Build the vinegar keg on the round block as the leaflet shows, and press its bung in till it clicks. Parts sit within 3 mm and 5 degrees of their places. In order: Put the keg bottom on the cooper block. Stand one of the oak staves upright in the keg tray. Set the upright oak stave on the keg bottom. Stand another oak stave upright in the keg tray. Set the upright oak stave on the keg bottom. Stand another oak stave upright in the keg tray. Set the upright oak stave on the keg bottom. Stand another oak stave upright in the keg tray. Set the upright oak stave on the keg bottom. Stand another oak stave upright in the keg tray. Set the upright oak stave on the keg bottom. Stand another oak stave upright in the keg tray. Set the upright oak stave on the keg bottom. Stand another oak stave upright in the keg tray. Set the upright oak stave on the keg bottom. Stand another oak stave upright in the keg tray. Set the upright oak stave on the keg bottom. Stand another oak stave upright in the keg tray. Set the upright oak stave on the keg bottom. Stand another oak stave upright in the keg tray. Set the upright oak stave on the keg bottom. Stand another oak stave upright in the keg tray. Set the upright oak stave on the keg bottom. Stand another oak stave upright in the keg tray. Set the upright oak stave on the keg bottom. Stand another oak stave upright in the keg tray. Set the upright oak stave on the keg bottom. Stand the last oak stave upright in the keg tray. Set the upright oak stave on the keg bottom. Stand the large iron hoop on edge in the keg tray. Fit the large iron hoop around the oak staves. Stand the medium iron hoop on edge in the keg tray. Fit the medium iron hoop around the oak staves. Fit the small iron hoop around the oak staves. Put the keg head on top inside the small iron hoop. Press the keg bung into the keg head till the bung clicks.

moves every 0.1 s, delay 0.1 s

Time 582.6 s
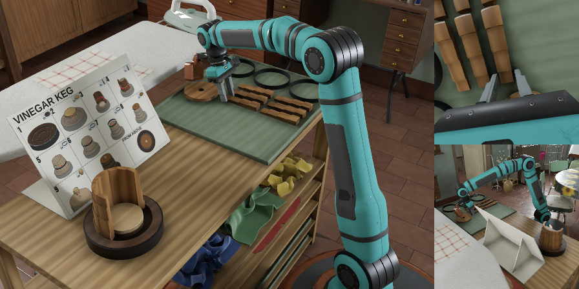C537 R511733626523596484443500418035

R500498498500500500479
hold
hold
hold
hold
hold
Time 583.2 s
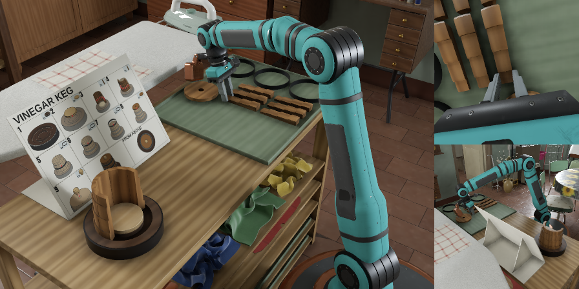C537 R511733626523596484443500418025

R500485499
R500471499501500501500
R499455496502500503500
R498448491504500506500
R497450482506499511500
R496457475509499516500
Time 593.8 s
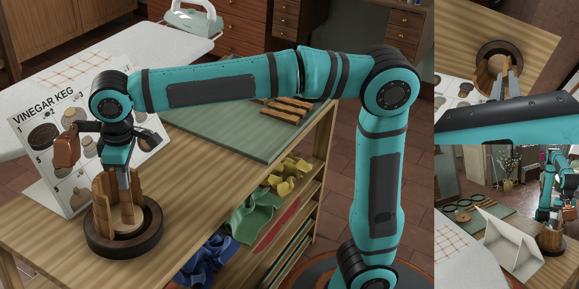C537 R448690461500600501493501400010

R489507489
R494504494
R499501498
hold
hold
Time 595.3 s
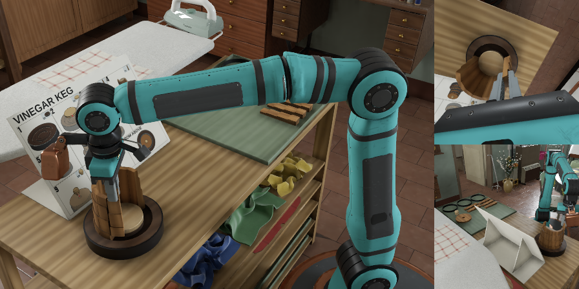C537 R443694458500600500492500400010

R499505502
R499505502
R499505502
R500505501
R500506501
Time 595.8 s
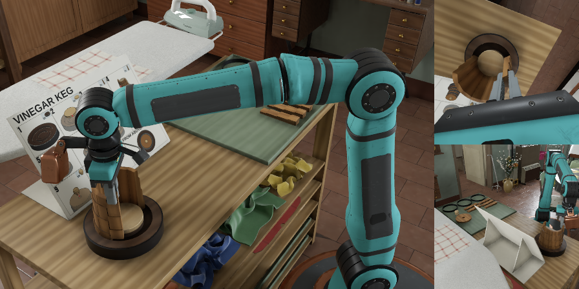C537 R442697458500600500492500400010

R501506500
R501506500
R501506500
R502506500
R502506500
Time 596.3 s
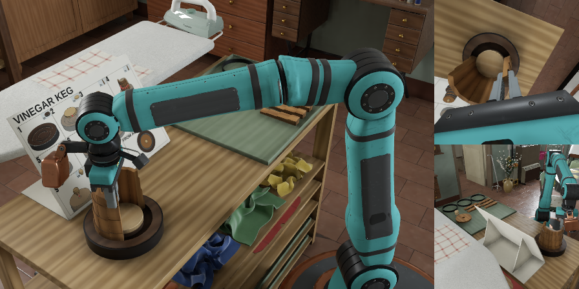C537 R442700458500600500492500400010

hold
hold
hold
R501499500
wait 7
R501498500500500500514
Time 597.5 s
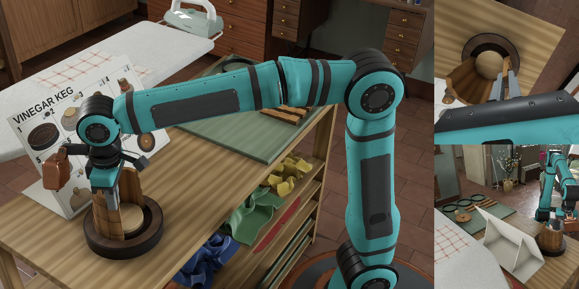C537 R442701458500600500492500400010

R501498500500500500511
hold
hold
hold
R502499500
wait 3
R501486501
R501475502
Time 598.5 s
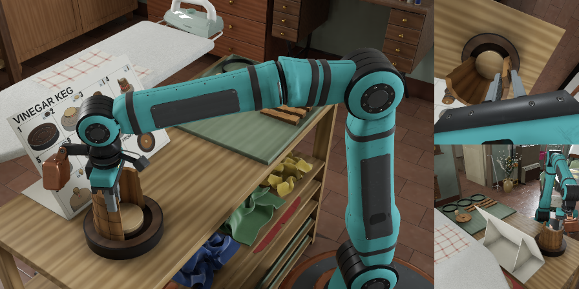C537 R442701458500600500492500400021

R506464509500501500500
R513464518500502499500
R525477536500504498500
R534494551499506498514
R542507562499507497500
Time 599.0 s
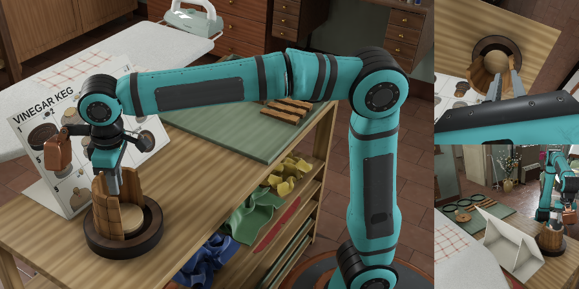C537 R445690463501600500490500400021

R545512566499507497500
R546514567499507496500
R546515568499506496500
R546515568499507496500
R546515568500507496500
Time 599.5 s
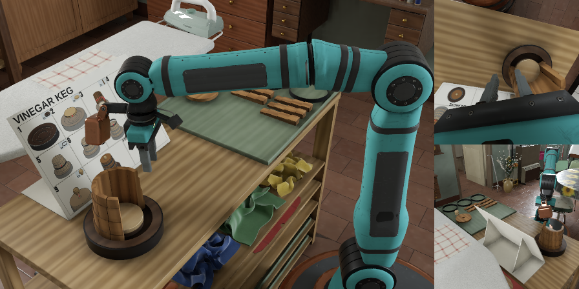C537 R462695489505600497481498402035

R546514568500507496500
R546514569500507496500
R546515569500507497500
R546515569500507497500
R546515568500506496500
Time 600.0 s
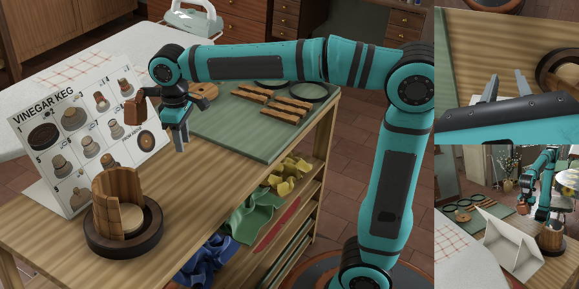C537 R480701516510599494471498404035

R546515568500506496500
R546515568500506496500
R546514568500507496500
R546515568499507496500
R545515569499507496500
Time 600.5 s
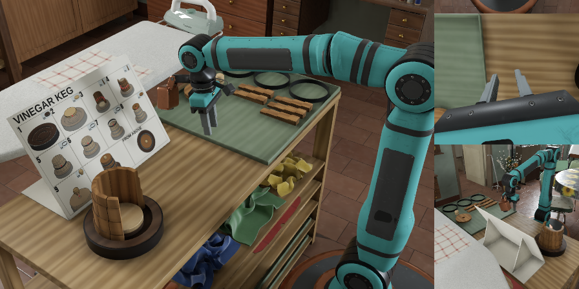C537 R499707544514599492462498408035

R545515569500507496500
R545515569500507496500
R546514568500507496500
R546515568500506496500
R546515568500506496500
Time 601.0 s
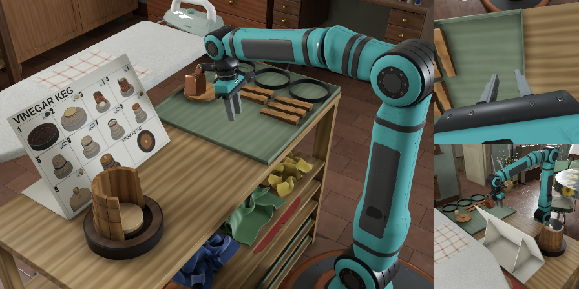C537 R517714571517598488452498412035

R545515568500506496500
R541513563500506496500
R537512556500505496500
R529509543500504497500
R521506531500503498500
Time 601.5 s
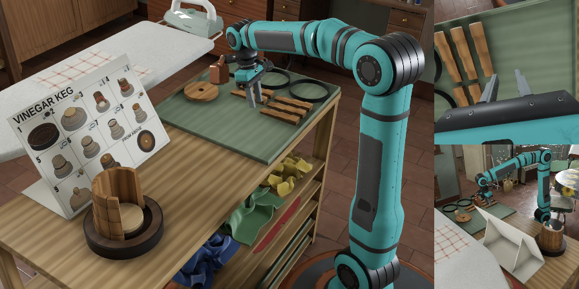C537 R535720597521597485445499417035

R513503519
R507502511
R503500505501500499500
hold
hold
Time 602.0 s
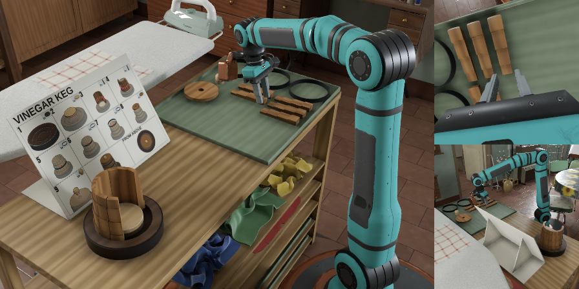C537 R541722606522596484442499418035

hold
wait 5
R499499497
hold
hold
hold
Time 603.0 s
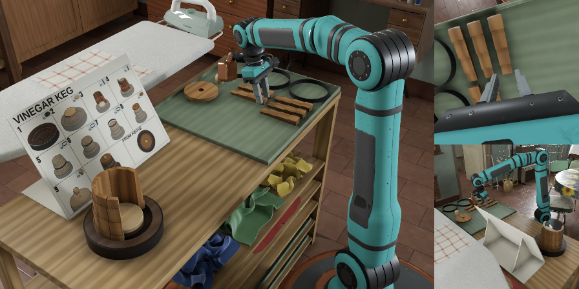C537 R540722606522596484443500418035

hold
R503506497
R506514495
R507520494500499500500
R505521495
R503520497
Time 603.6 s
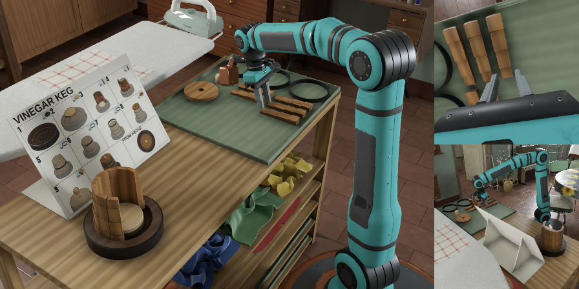C537 R542727605523596484443500418035

R501518498
R500513498
hold
hold
hold
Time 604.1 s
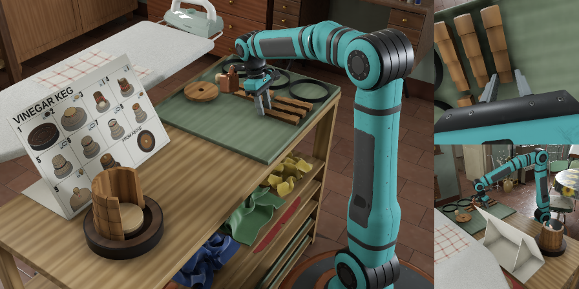C537 R542733604523596484443500418035

R501499499500500500479
hold
hold
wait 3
R500485499
R499471499
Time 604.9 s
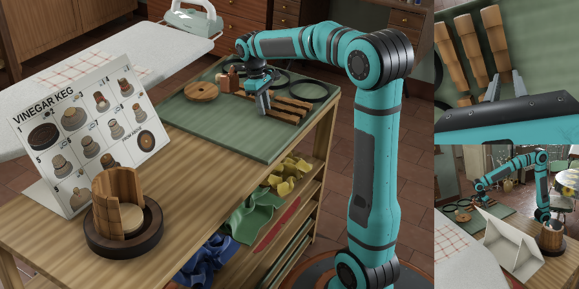C537 R542733604523596484443500418025

R496455498502500502500
R492448495503500506500
R486451490506499511500
R480458486509499516500
R477466483512499520500
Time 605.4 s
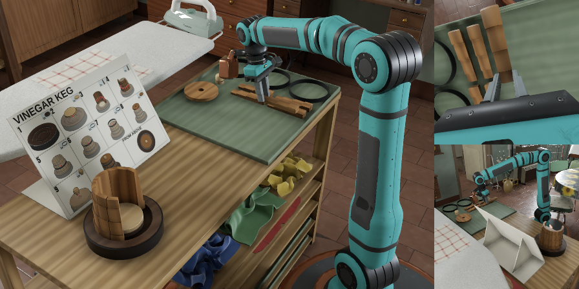C537 R540717603518598487444499417025

R476471481513498522500
R477474480513498522500
R478476479513498522500
R480477478513498523500
R481478477513498523500
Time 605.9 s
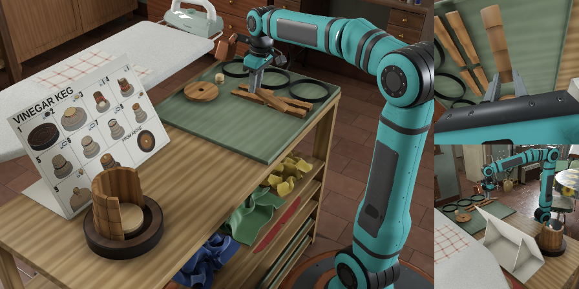C537 R531706596490599505446498416025

R483479476513498523500
R484480476513498522500
R486481475513498522500
R488482475513498523500
R489484474513499523500
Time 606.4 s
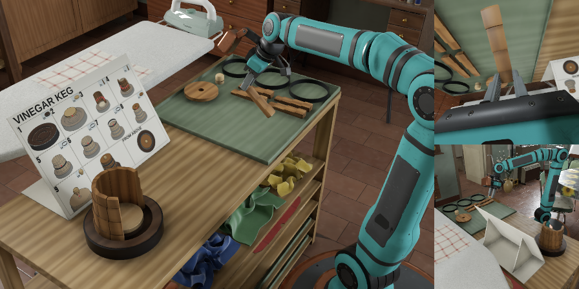C537 R523698587460589521449497414025

R490485474513499523500
R491487473513498522500
R492488472513498522500
R493490472513498522500
R494492472512498522500
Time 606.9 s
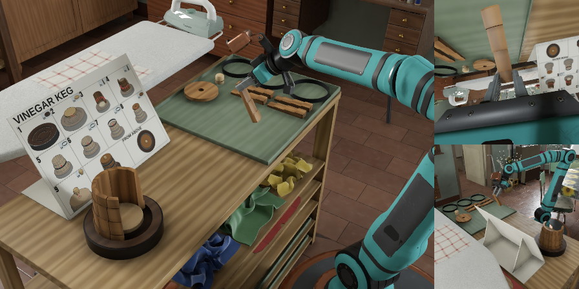C537 R519692577434567534452498412025

R495495472512498522500
R496500473512498522500
R497511476511499520500
R499522481509499516500
R500530488506500510500
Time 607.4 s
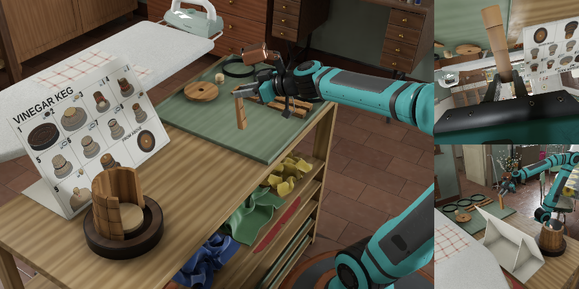C537 R516691566417537541455499411025

R500530494
R500521498
hold
hold
hold
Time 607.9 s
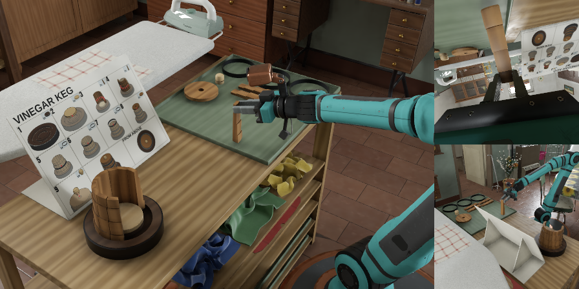C537 R516701563414528543455500411025

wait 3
R501500500
hold
hold
R501499500
hold
hold
R501502500
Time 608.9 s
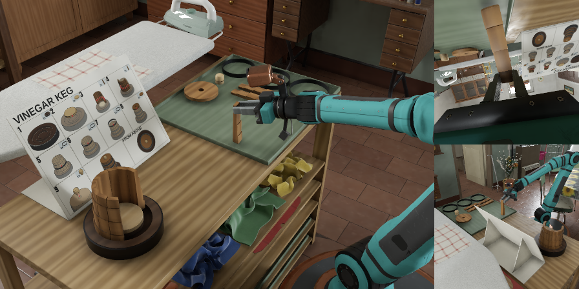C537 R516702563414528543455500411025

R502505500
R502506500
R501503499500500500523
hold
hold
